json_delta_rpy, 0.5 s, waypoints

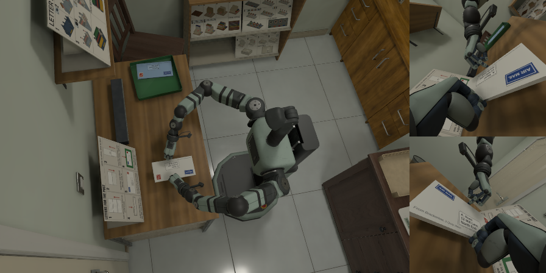R 554 -78 895, 14 26 -95, 41 86 30, 0, tips 17 37 68, 15 36 103, 5 37 63, -9 34 56. L 550 45 895, 17 -24 -96, -49 82 -29, 0, tips 18 -36 68, 15 -36 103, 5 -37 62, -8 -33 56. Base. Camera 587 471 2589, -13 -35 -93, -98 19 7

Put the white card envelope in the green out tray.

{"right": {"position": {"x": -1.6, "y": 4.1, "z": 22.5}, "rotation": {"roll": 0.2, "pitch": 0.1, "yaw": 0.4}, "thumb": {"thumb_x": 0.4, "thumb_y": -0.1, "thumb_z": -0.2}, "index": {"index_x": -2.0, "index_y": 13.8, "index_z": 3.9}, "middle": {"middle_x": 0.1, "middle_y": -0.6, "middle_z": -0.1}, "ring": {"ring_x": 0.0, "ring_y": 0.0, "ring_z": -0.1}}, "left": {"position": {"x": -0.4, "y": -3.8, "z": 23.6}, "rotation": {"roll": -0.5, "pitch": 0.1, "yaw": -0.5}, "thumb": {"thumb_x": 0.1, "thumb_y": -1.1, "thumb_z": -0.5}, "index": {"index_x": -2.0, "index_y": -13.2, "index_z": 4.1}, "middle": {"middle_x": -0.1, "middle_y": 0.5, "middle_z": 0.7}, "ring": {"ring_x": 0.0, "ring_y": 0.0, "ring_z": -0.1}}, "base": {"forward": -0.1, "left": 0.0, "turn_left": 0.0}}
